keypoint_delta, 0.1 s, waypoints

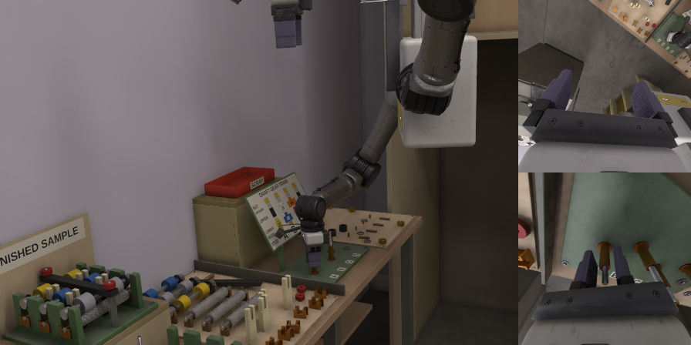R 121 709 1726, 0 100 0, -9 0 100, 28. L 59 26 1225, 0 100 0, 17 0 98, 94. Base. Camera 756, -2 23 97, 100 7 0

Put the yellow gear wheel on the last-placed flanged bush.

R502467502498500500497500500 L500500500 B500500500
